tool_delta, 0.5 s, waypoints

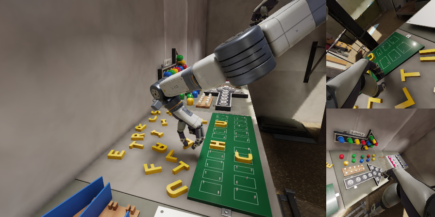R 487 -48 1015, 0 100 0, -25 0 97, 96, tips 15 -12 123, 21 106 124, 4 106 125, -13 107 122, -28 104 102. L 87 354 581, 1 100 0, -92 1 38, 14, tips 16 -33 123, 23 -62 124, 6 -63 124, -10 -40 65, -21 -39 58. Base. Camera 413, -1 34 94, 100 3 0

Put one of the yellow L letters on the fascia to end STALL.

R500500500 L517570515499501503508t499505502i500496501m500497501r500499501l500500502 B500500500
